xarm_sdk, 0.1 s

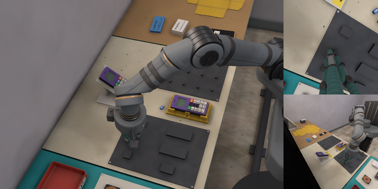R 591 141 810, 12 -13 -98, -34 -94 8, 19. Camera 265 735 1830, 27 -59 -76, -94 -34 -7
arm.set_servo_cartesian([590.5, 141.1, 810.0, 175.2, -9.0, -19.1])
arm.set_gripper_position(126)

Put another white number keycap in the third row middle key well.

arm.set_servo_cartesian([566.4, 114.8, 822.3, 175.3, -8.6, -12.7])
arm.set_gripper_position(109)
